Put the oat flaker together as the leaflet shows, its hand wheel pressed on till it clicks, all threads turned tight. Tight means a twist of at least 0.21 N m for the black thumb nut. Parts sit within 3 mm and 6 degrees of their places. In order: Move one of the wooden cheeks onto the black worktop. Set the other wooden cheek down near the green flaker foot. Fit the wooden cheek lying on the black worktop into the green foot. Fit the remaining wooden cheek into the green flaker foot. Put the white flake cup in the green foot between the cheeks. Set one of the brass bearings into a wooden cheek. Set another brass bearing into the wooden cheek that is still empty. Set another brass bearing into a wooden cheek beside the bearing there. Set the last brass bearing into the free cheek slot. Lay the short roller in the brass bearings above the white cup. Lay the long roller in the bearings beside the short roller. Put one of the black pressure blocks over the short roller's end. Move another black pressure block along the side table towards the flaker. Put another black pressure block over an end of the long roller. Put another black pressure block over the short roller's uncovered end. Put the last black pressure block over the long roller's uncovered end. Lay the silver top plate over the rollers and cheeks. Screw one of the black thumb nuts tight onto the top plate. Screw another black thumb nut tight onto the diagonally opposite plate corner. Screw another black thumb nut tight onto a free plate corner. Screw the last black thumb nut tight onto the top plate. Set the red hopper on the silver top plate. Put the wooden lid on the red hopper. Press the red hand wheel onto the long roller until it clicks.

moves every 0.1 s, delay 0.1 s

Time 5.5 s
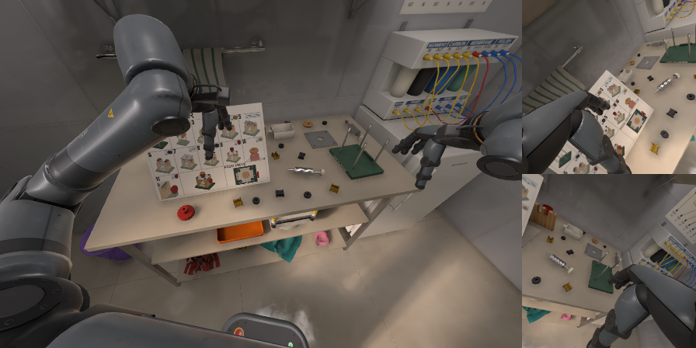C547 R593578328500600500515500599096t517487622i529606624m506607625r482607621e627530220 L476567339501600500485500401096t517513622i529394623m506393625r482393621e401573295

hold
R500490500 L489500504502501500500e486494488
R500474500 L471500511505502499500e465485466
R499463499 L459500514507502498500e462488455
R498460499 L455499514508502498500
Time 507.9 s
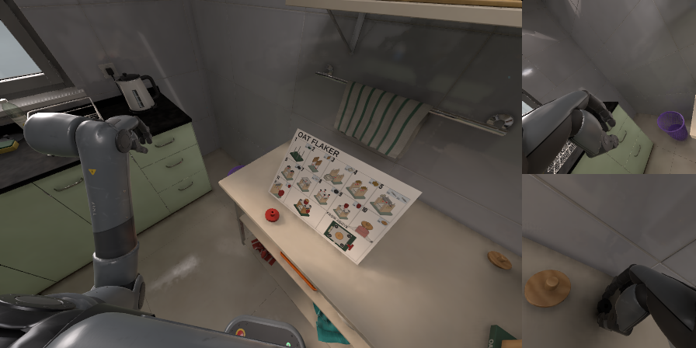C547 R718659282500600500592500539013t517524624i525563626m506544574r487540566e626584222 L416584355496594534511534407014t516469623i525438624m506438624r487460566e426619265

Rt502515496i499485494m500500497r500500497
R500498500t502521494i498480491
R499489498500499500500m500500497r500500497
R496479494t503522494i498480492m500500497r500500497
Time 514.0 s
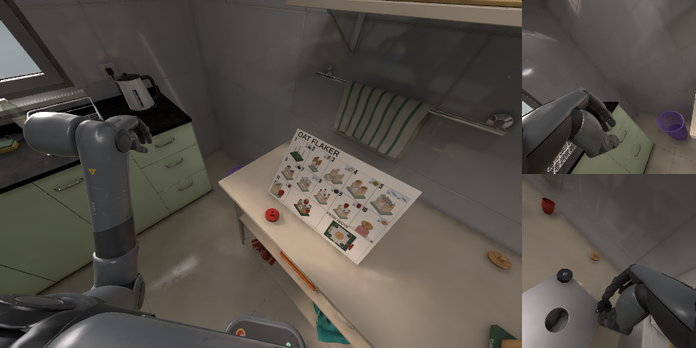C547 R676621230501600500562499579011t517526623i525561625m506545563r486543556e587592167 L416584355496594534511534407014t516469623i525438624m506438624r487460566e426619265

R498500503
R497499502
R497499501
R498500500t506521494
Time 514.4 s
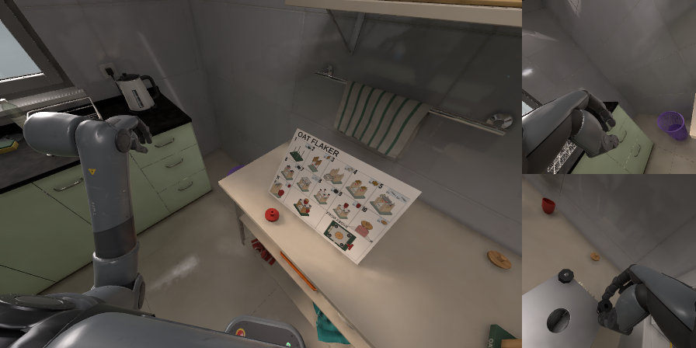C547 R675621231501600500562499579010t516526623i525561625m506545563r486543556e586592166 L416584355496594534511534407014t516469623i525438624m506438624r487460566e425619265

R500500499
R501500499
R501500500
hold
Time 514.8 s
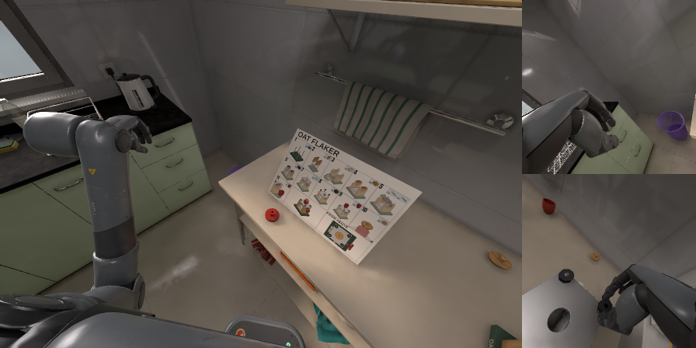C547 R675621230501600501562499579011t517526623i525561625m506545563r486543556e586592166 L416584355496594534511534407014t516469623i525438624m506438624r487460566e426619265

hold
hold
R500501500
R500503500
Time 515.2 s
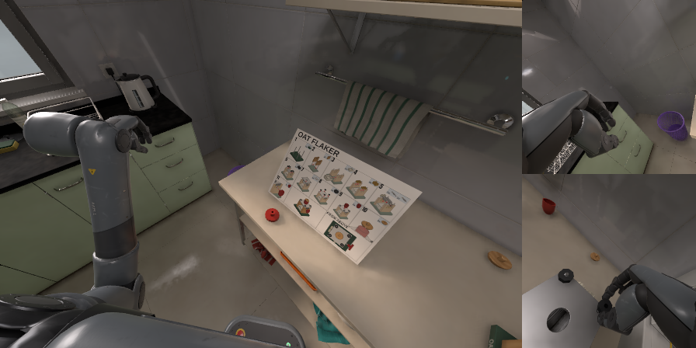C547 R675621230501600501562499579011t517526623i525561625m506545563r486543556e586592166 L416584355496594534511534407014t516469623i525438624m506438624r487460566e426619265

R500504500
R500504500
R500505500
R500505500
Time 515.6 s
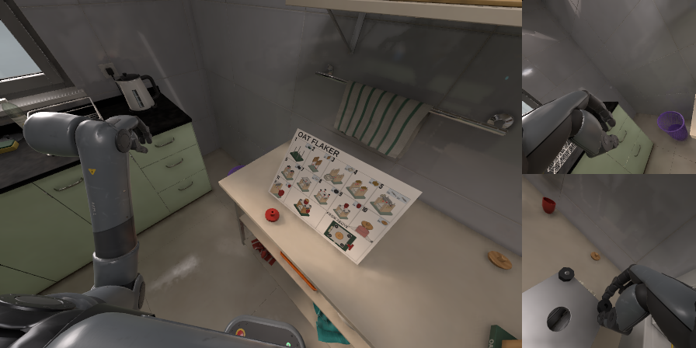C547 R675622230501600501562499579011t517526623i525561625m506545563r486543556e586592166 L416584355496594534511534407014t516469623i525438624m506438624r487460566e425619265

R499505500
R500500500
hold
R500500500
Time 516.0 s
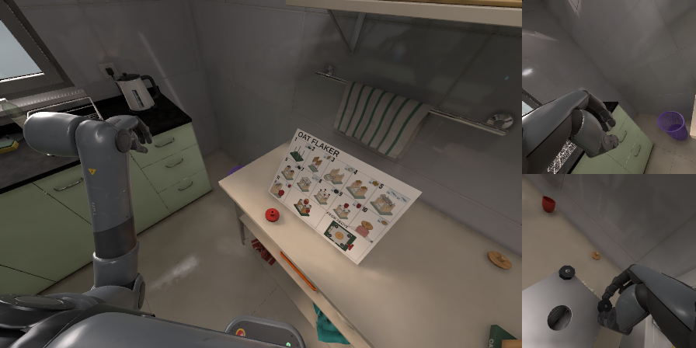C547 R676623230501600501562499579011t517526623i525561625m506545563r486543556e586592167 L416584355496594534511534407014t516469623i525438624m506438624r487460566e426619265

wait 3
R499499501t504520495i498481493
R500499500t502509498i499491497
R504499498t500499500i500501500
R509499497
R513499502t500499500i500501500
